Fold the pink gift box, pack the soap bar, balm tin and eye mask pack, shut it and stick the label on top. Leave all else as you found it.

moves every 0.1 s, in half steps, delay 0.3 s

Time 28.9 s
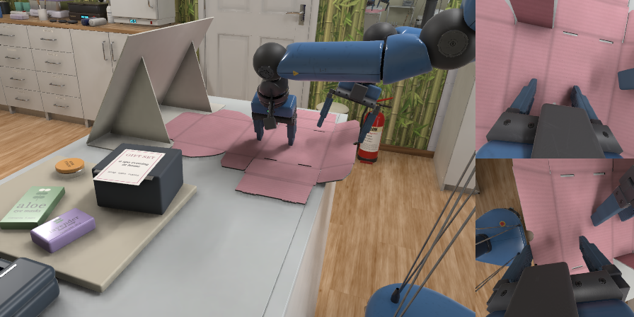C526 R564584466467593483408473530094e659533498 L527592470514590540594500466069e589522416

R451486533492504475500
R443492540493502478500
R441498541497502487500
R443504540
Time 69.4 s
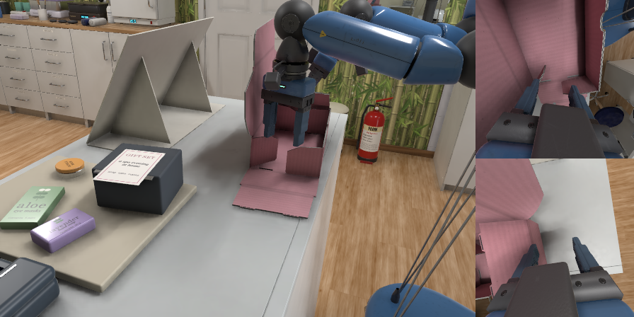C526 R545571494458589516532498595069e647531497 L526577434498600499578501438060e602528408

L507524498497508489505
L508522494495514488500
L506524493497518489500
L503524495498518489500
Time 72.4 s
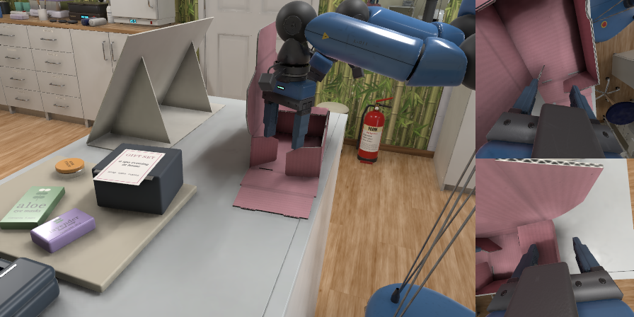C526 R539571485456589513528500596070e642530495 L526577433497600501569503428065e602528407

hold
R494512499491498502492
R492520498483498504486
R489518493478498505500
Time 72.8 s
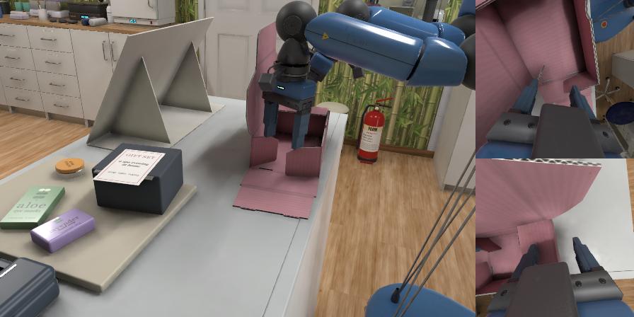C526 R540571485456589513528500596070e642530495 L526577433497600501569503428065e602528407

R487514485480500505482
R489514479489500503500
R491518479496500501497
R492524484
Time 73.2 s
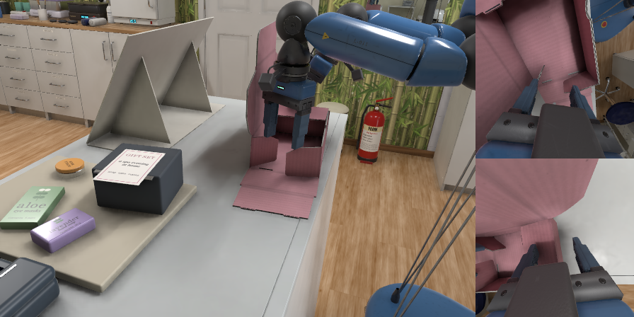C526 R539574484454589502526512596068e644530496 L526577433497600501569503428065e602528407

R494532490
R497538497507500498500
R496542499513500497496 L504524499
R496542501518500494500 L500514500
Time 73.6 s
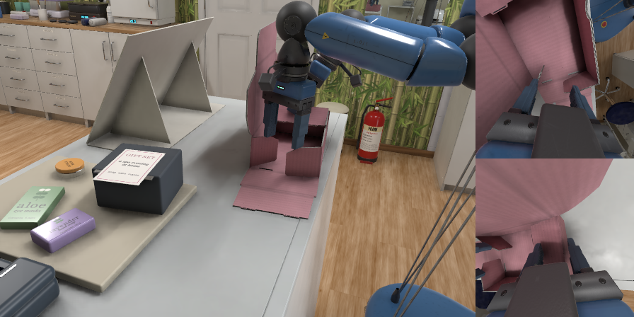C526 R538577480452588497526518595050e644530496 L526577433497600501569503428065e602528407

R497540503520500495496 L496502501
R499534506515500496500 L496500501
R500526502511500497500
R500512502 L500502500
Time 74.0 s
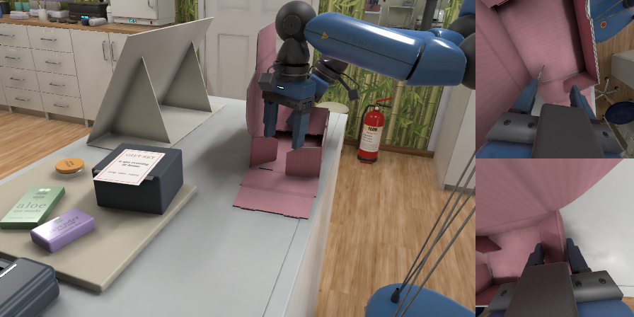C526 R538585480454589504527509596046e642530495 L526577433498600501569502428065e602528407

R501506502502500499460
R503506513500500500490
R505506524500500502490
R504504519501500502491
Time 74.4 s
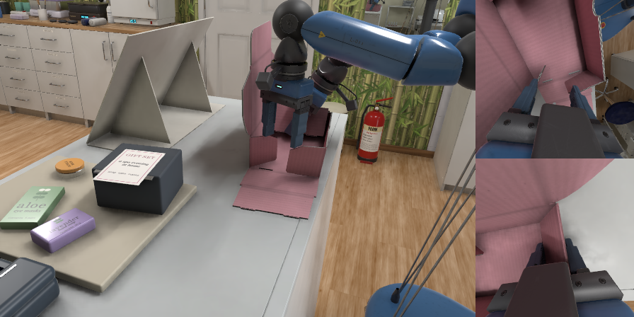C526 R537590481456589512527500596042e640529493 L525576433499600501569501428065e601528407

R502504509502500500490
R501504504500500500467
hold
R499502504502500500500
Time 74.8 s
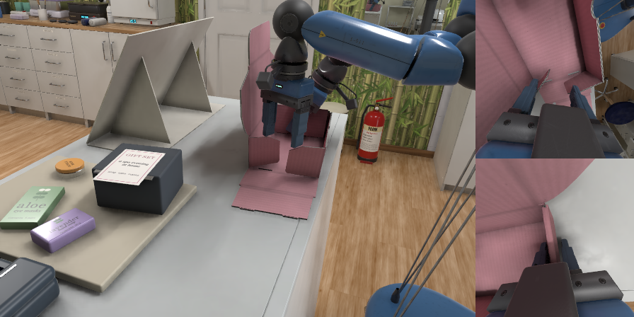C526 R538590484456589512526500596033e641530494 L525576433499600501569501428065e601528407

hold
hold
R500500500500500500500 L500500500500500500500
hold
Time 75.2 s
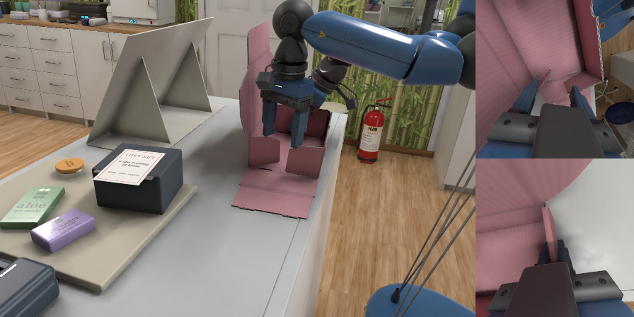C526 R538591484457589512527500596013e641530494 L525576433499600501569501428065e601528407

hold
hold
hold
hold
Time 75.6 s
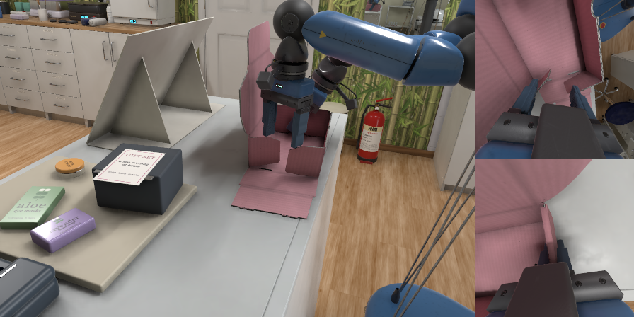C526 R538591484457589512527500596012e641530494 L525576433499600501569502428065e601528407

R500506500498500500507
R500512500
R500518500500498502500
R500524500 L498502501
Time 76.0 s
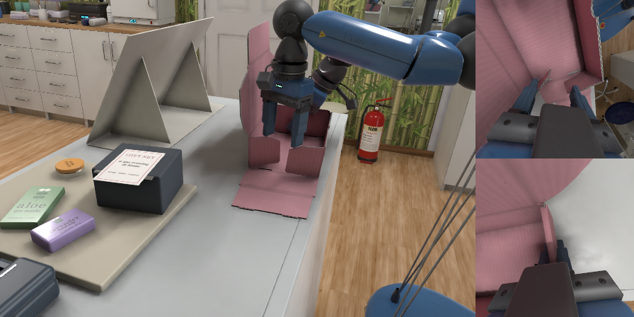C526 R538591484457589513527500596012e641530494 L525576433499600501569502428065e601528407

R502528500500500500507 L496502501
R502534500
R502536500500500498507
R502538500
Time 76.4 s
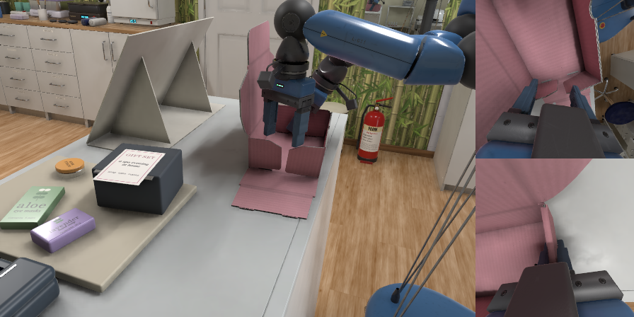C526 R538591484456589512527500596013e641529494 L526576433499600501569502428065e601528407

R500538500
R500540500
hold
R500538502500498502500
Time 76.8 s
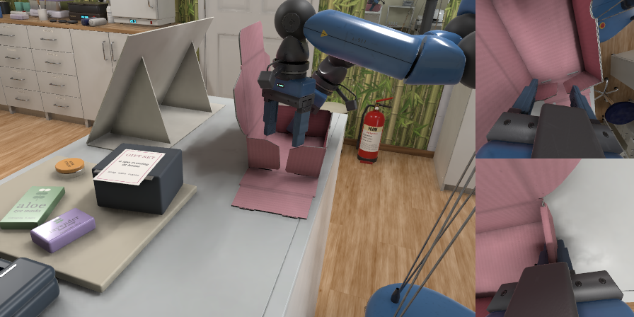C526 R538591484457589512527500596014e640529494 L526576433499600501569502428065e601528408

hold
hold
hold
L494494501500500498516
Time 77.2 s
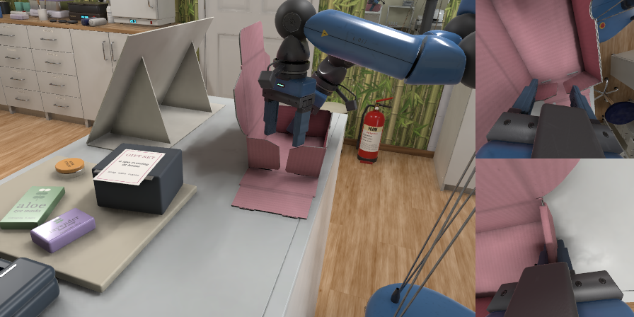C526 R539592484457590512527500596013e640529494 L526576433499600501569502428065e601528407

L494488501500496498517
L492492490498472500500
L492502482499446498500
L493506478500432498500
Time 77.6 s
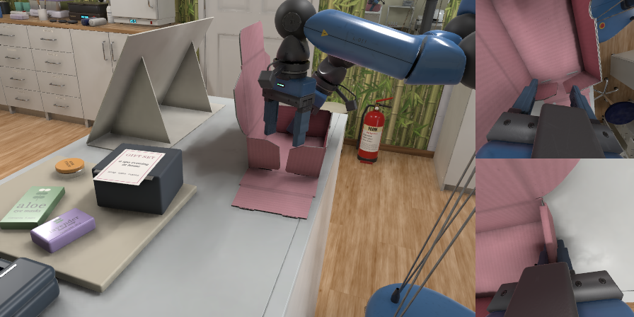C526 R539592484457590512527500596013e640529494 L526575433499600501570502428065e601528407

L493506478499436498500
L495510486499462498500
R500536500 L495516497500486498500
R500528500500500502500 L494518501
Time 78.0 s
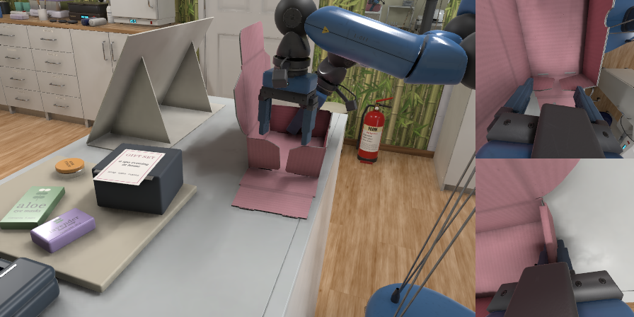C526 R539592484457590512527500596013e640529494 L526574429499600501592501462082e601528406

R500518500 L494518501500500500497
R500510500 L494518499
R498502500 L496520499499502498493
R498500500 L498522500
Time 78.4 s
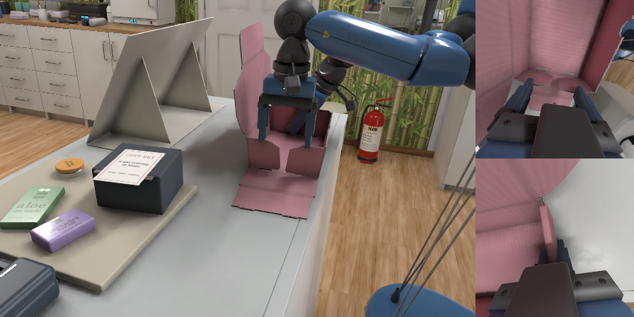C526 R539592484457590512527500596013e640529494 L526576428500600500596500473082e601528406

L498522500500502498488
L498522500
L500520500499500496500
hold
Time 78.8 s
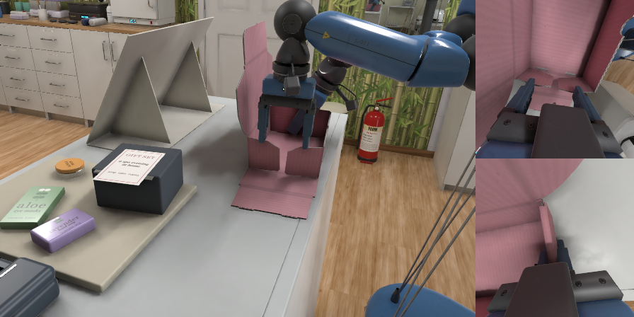C526 R539592484458590512528500596013e641530494 L525576428499600500596501472069e602528406

hold
hold
hold
hold
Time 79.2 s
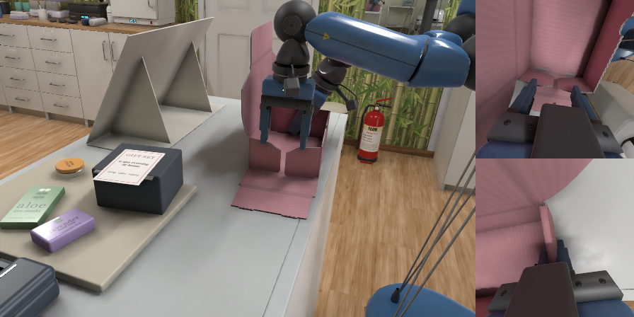C526 R539592484458590512528500596013e640529494 L525576428499600501596501473069e602528406

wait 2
R496508501
R496514501
R496520501
R496526501
R496530501
R496532501
R498534501
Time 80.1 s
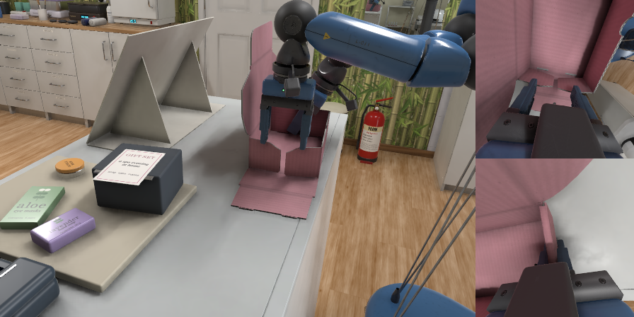C526 R539592484458590512528500596013e640529494 L525576428498600500596502473069e602528406

R498536501
hold
R498534501501498502507
hold
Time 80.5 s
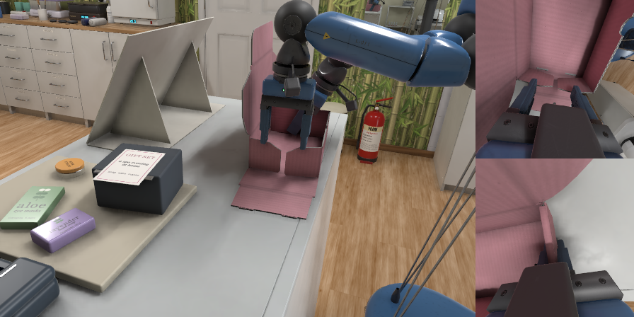C526 R539592484457590512528501596014e640529494 L526576428499600500596501473069e601528406

hold
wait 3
R498524500501500502490 L500500500
R500514500 L500478500
R500506500 L500458492
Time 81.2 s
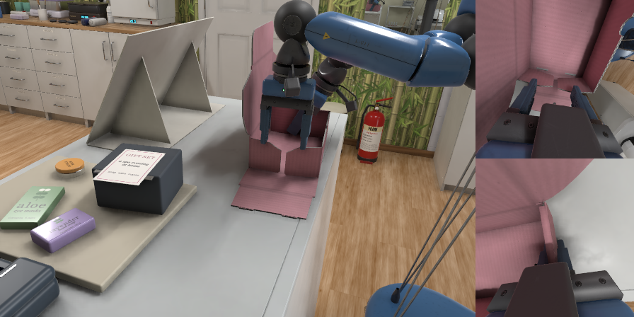C526 R539592484457590512528500596013e640529494 L526576428499600500596501473069e601528406

R498500501 L507450481500496498480
R495488505500498502500 L508458467507474496500
R489478510500496502500 L502468459514452493460
R482476516500494502500 L497476454517442496500
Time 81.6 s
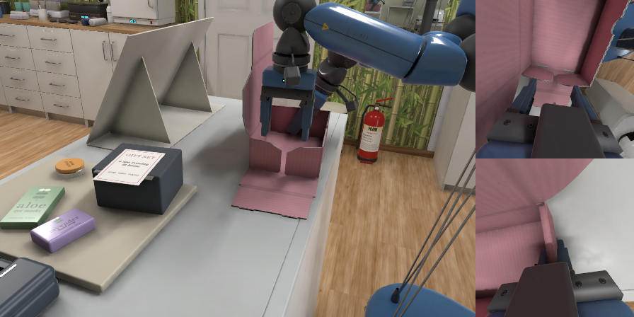C526 R539592484457590512528500596013e641530494 L526569426501600500597499474069e601528405

R474478523500492500500 L493482453519438496460
R471476528500490500500 L489492450518438492473
R468472531500488500500 L485500451518440486478
R465472533500488502500 L483508453519442482500
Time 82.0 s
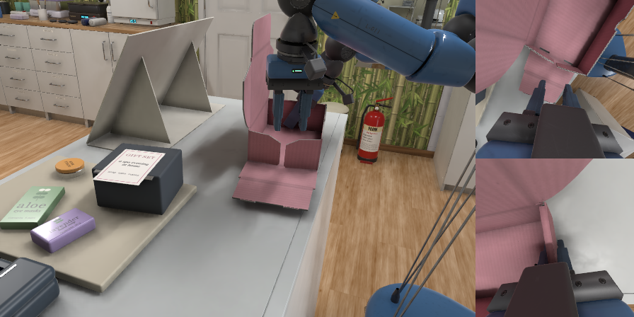C526 R535587487456589510523500597013e639529495 L526563416501599514599497515022e601529401

R466474531500488502500 L480514454518440476500
R471484526500490500500 L480518456516440469500
R476492521500492500500 L480522456514440466500
R482498514498494500500 L481526460514440466500
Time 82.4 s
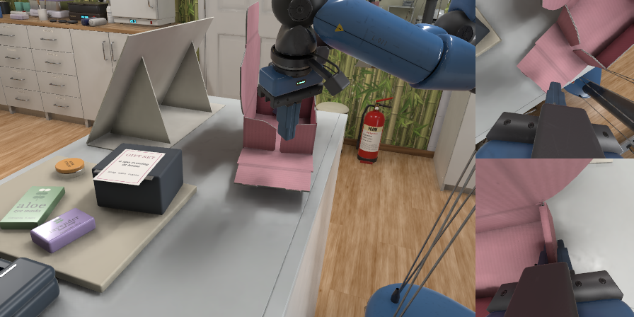C526 R529582494455589507515500599013e635528497 L523564407504596527584482550000e599528397

R489500512 L482532465514438468500
R497500505500498502500 L487540478512438474500
L494546492511442480500
R502498500 L501550504509458488500
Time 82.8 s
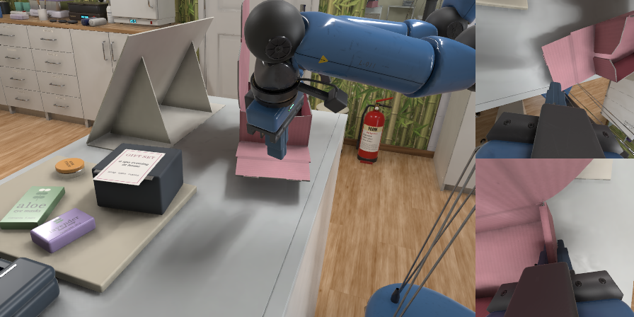C526 R523580498455589504509500600013e629526499 L518570397512589544540455580000e589523389

L503550511503478495500
L503548521500492500500
L501546529
L503540530
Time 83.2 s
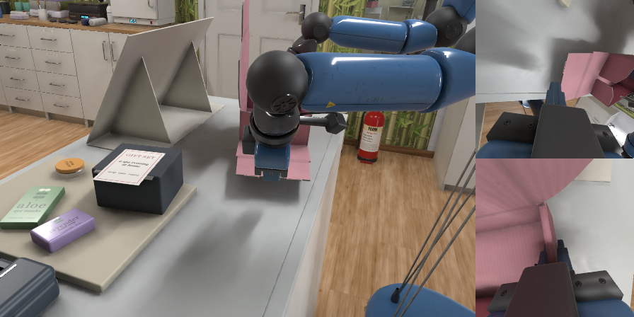C526 R523580498454589504509500600013e630526499 L517581397506585553508447584000e590523387

L503530523
L503516511500500500500
L501506502
hold
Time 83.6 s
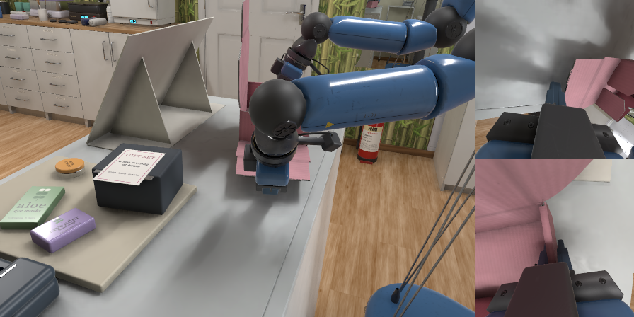C526 R523580498455589504509500600013e630526499 L518589402505585553508447584000e591524389

hold
hold
hold
L504498501
R502496499 L506494499
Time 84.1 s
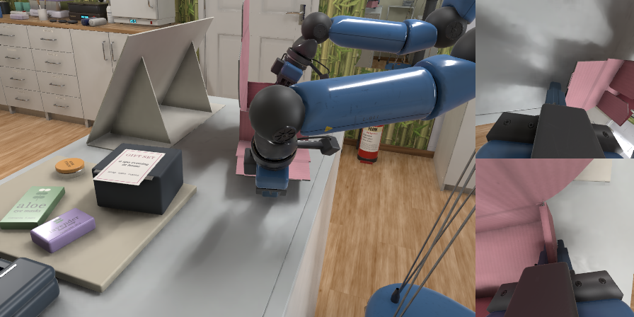C526 R523580498454589504509500600013e630526499 L518590403505585553507447584000e591524389

L507494498
R502496499
hold
hold
R500512500 L500500508
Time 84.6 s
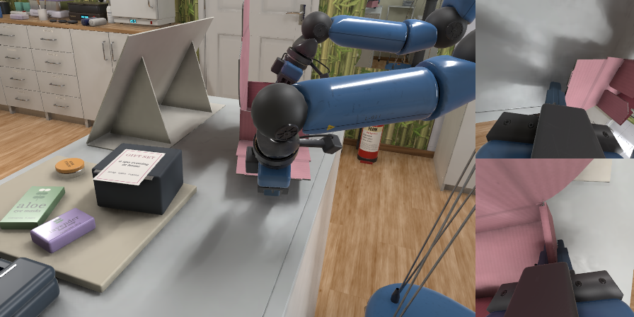C526 R523580498454589504509500600013e630526499 L519590403505585553507447584000e592524389

R500524500 L503500515
R500534500 L503496513
R500538498 L502488511501498504500
R501536496 L503480515502494509500
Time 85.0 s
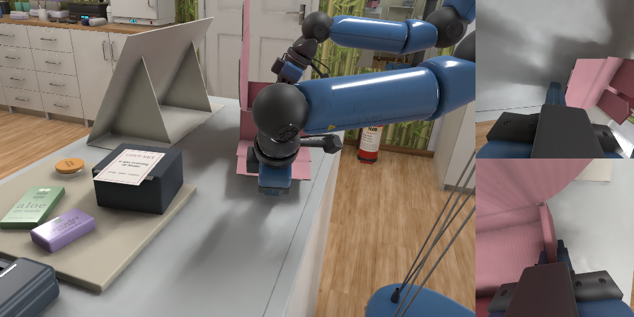C526 R524582498455589504509500600013e630526499 L519590404505585553507447584000e593525390

R501532496 L504472519502492511500
R501526496 L502458525501492513500
R500518498498500500500 L503446532503490515540
R500518498 L502440542502490517540
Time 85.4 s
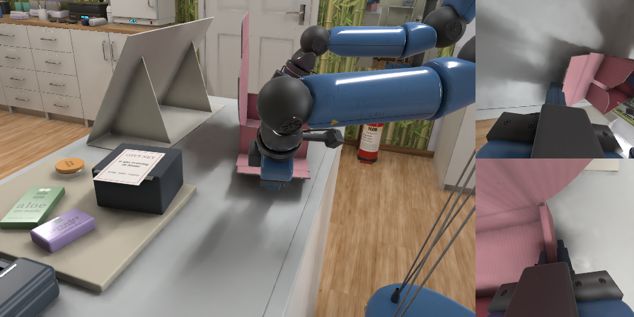C526 R524589498455589504509500600013e629526499 L519587406502585553507447585000e596526391

R500520500 L498440549502490519540
R502522500 L496448549493488521540
L495460548483488521540
L491472545472490522540
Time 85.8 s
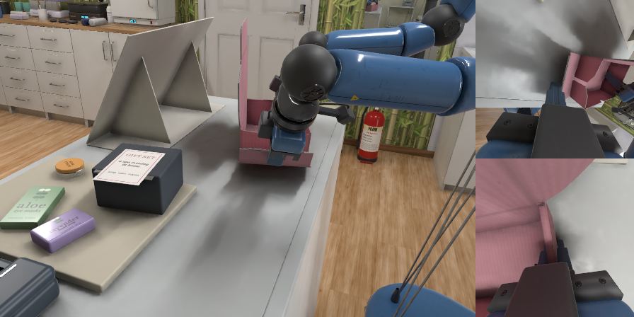C526 R523592498456590503508500600013e627525499 L520574414486584553508448585006e607530395

L490482541466492523528
L491488537463494524500
L492492533462496522500
L495496538466498512500
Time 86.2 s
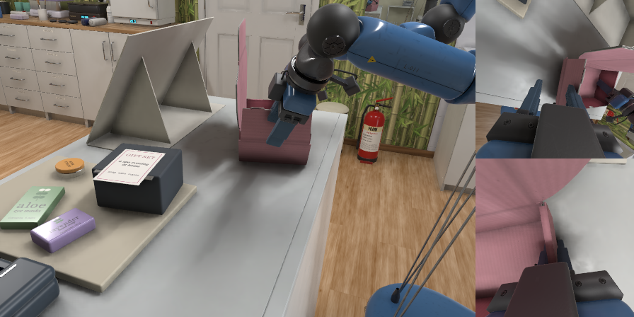C526 R523592498456590504509500600013e627525499 L519567422470586540508460591056e614532398

L495500544472500506500
L497508545479500503500
L498518541485500501500
L499532537492500500500
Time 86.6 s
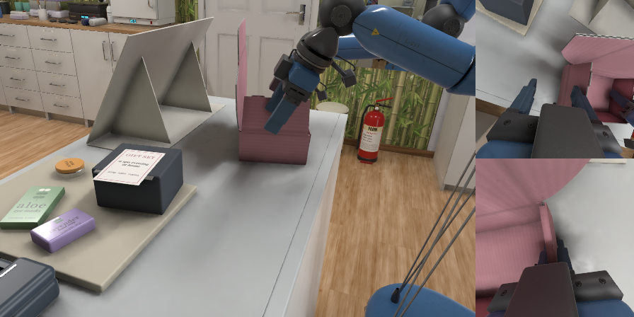C526 R523592498456590504509500600013e627525499 L518564430456589515509488599070e618532401

L501538531
L500526518
L498510508
hold
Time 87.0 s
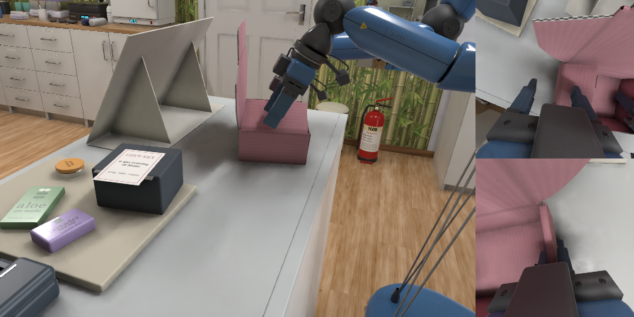C526 R523592498456590504509500600013e627525499 L518567439455589504508500600070e616532404

hold
L495516503511502498492
L495526505519500496486
L496526509522500495500
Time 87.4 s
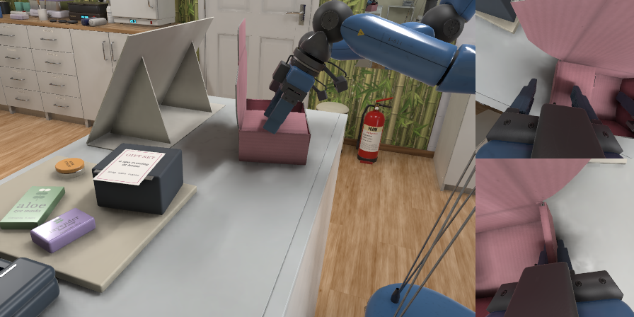C526 R523592498456590504509500600013e627525499 L519570441455589504508500600070e616532405

L498518516521500497482
L499514520513500499500
L499516522
L498524518
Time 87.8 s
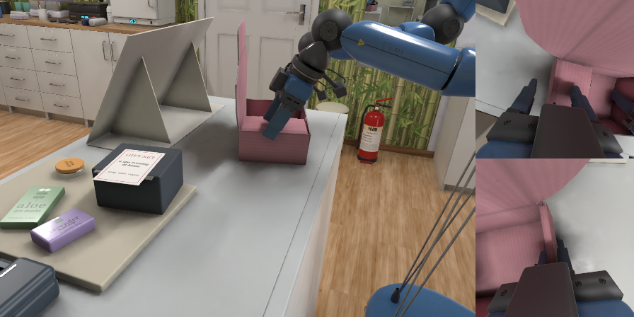C526 R523592498456590503509500600013e627525499 L519574442456589514509488599061e617532403

L496532509
L497538503494500501500
L498540501487500501494
L498542500483500502500
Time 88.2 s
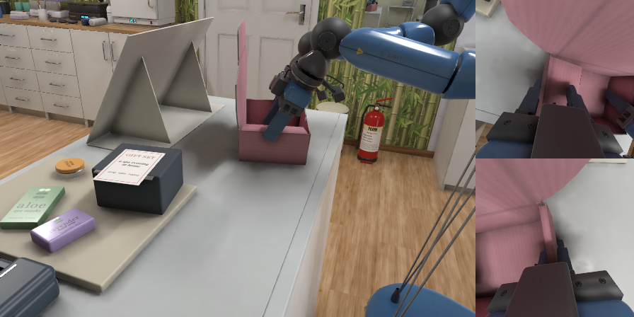C526 R523592498456590503509500600013e627525499 L519578447457588519509483598052e617532403

L497540495479500501490
L497534495482500500500
L497526495487500501500
L496518499
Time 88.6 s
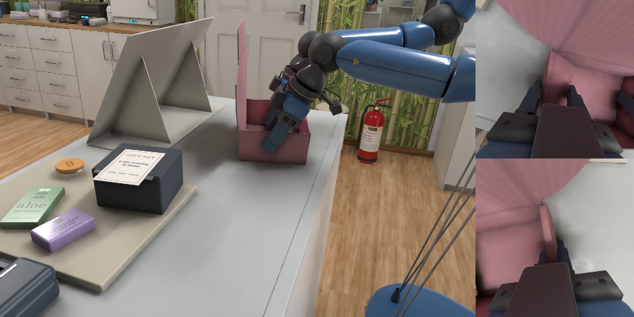C526 R523592498456590503509500600013e627525499 L519585447455589513509490599052e617532404

L496508499498500500460
L495502486500500498460
L494504482500500498490
L495508486494500499490
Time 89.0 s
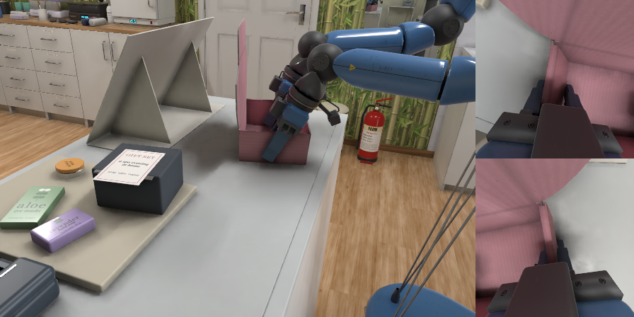C526 R523592498456590504509500600013e627525499 L519591445455589503509501600037e615532405

L496504499496500501493
L496504499500500500480
hold
hold
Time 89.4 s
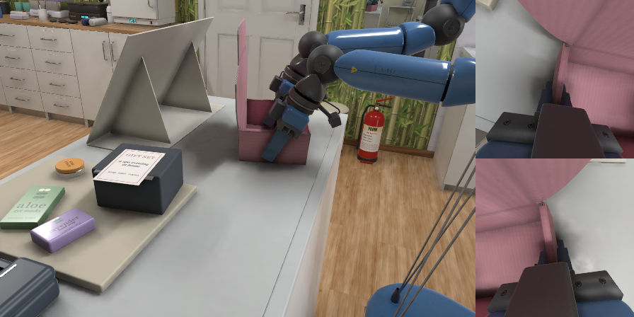C526 R524592498456590504509500600013e627525499 L519591442455589504509500600023e616532405

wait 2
L496508501500500500507
L496514501
L496520501
L496526499
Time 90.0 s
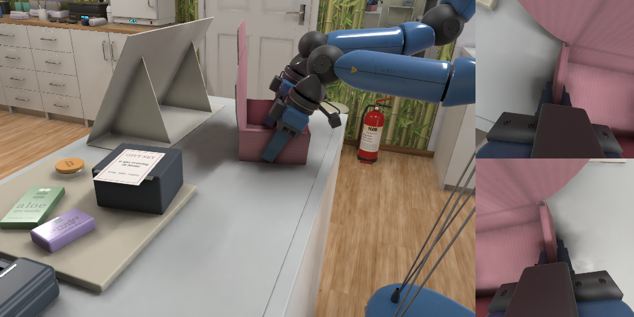C526 R524592498456590504509500600013e627525499 L519591442455589504509500600013e616532405

L496530499500500500507
L496534499
L498536500500500498507
L498538500
